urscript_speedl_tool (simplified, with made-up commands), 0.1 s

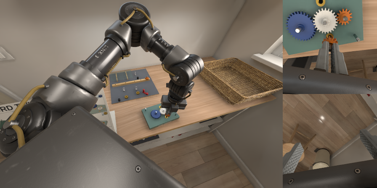R 476 320 30, 0 100 0, 29 0 96, 110. L 152 466 270, -1 100 0, 100 1 -10, 6. Base. Head 33 49. Camera 1391, 0 75 66, 100 0 0

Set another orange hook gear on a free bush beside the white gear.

right: speedl(in_tool([0.000, 0.000, 0.000, 0.00, 0.00, 0.00]), a=5)
right: rq_move(0)
left: speedl(in_tool([-0.005, -0.003, 0.011, -0.03, 0.00, 0.01]), a=5)
left: rq_move(254)
set_base([0.000, 0.000, 0.00])
set_head([0.00, 0.00])
